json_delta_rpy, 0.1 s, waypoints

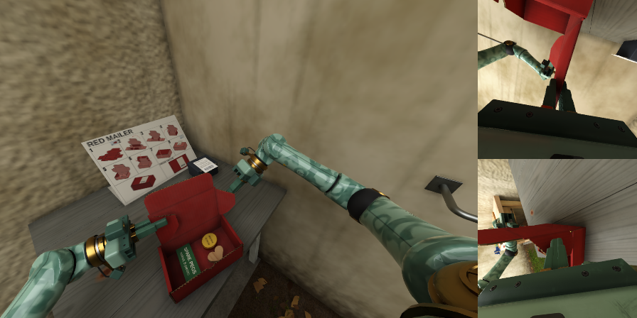R 519 -176 163, 4 73 -69, 27 -67 -69, 0. L 499 36 169, 14 -99 0, 99 14 -8, 7. Base. Head -26 34. Camera 160 -39 557, 75 -36 -56, -43 -90 0

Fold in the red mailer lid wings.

{"right": {"position": {"x": -18.2, "y": 15.5, "z": -0.4}, "rotation": {"roll": 0.0, "pitch": 0.2, "yaw": -0.4}}, "left": {"position": {"x": 2.4, "y": 0.7, "z": 0.4}, "rotation": {"roll": 0.0, "pitch": 0.0, "yaw": 1.5}, "grip": 0.05}, "base": {"forward": 0.2, "left": 0.1, "turn_left": -0.1}, "head": {"pan": 0.2, "tilt": 0.0}}
